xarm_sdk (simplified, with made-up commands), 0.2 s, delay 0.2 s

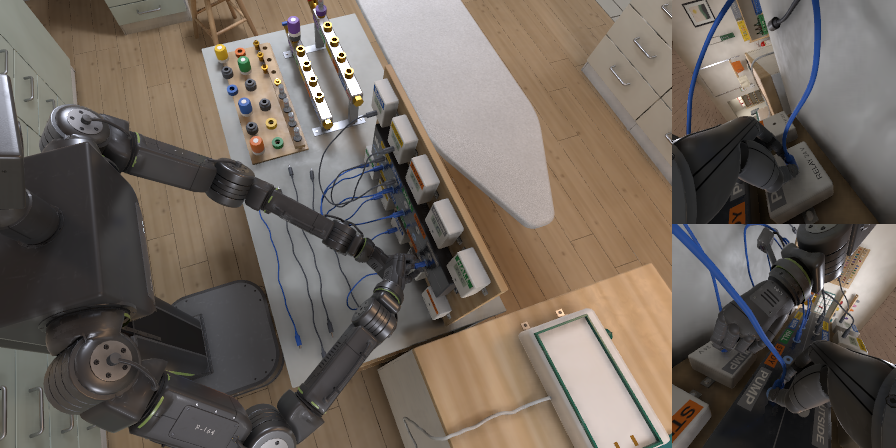R 653 -145 171, 91 0 -41, 0 100 0, 0, tips 15 30 105, 14 49 106, 6 37 53, -9 36 47, -18 35 43. L 656 -112 66, 91 -3 -41, 3 100 0, 0, tips 15 -31 103, 13 -50 104, 6 -38 53, -9 -36 47, -18 -35 43. Base. Camera 381 -347 1046, 13 38 -92, 95 -31 0
right.set_servo_cartesian([653.5, -145.0, 171.4, 179.4, 65.6, 179.7])
right.set_gripper_position(5)
right.move_thumb(15.4, 30.1, 104.7)
right.move_index(13.6, 48.9, 105.7)
right.move_middle(5.6, 37.5, 52.9)
right.move_ring(-8.7, 36.3, 47.0)
right.move_little(-18.3, 34.7, 42.8)
left.set_servo_cartesian([656.1, -112.1, 65.5, -179.9, 65.6, 178.2])
left.set_gripper_position(2)
left.move_thumb(14.9, -31.1, 103.1)
left.move_index(13.5, -49.8, 104.4)
left.move_middle(5.7, -38.0, 52.8)
left.move_ring(-8.5, -35.9, 46.9)
left.move_little(-18.3, -34.8, 42.5)
base.move(0.0, 0.0, 0.0)

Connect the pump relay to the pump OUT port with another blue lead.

right.set_servo_cartesian([662.8, -145.6, 170.0, 179.6, 65.9, 179.5])
right.set_gripper_position(0)
right.move_thumb(16.0, 58.3, 91.2)
right.move_index(18.7, 21.0, 91.3)
right.move_ring(-9.0, 35.7, 46.5)
right.move_little(-17.9, 34.7, 42.8)
left.set_servo_cartesian([663.4, -110.7, 64.5, -179.9, 65.7, 178.4])
left.move_thumb(16.2, -54.1, 92.1)
left.move_index(17.4, -26.0, 92.6)
left.move_ring(-9.0, -35.3, 47.4)
left.move_little(-17.8, -34.1, 43.2)
base.move(0.2, 0.0, 0.0)
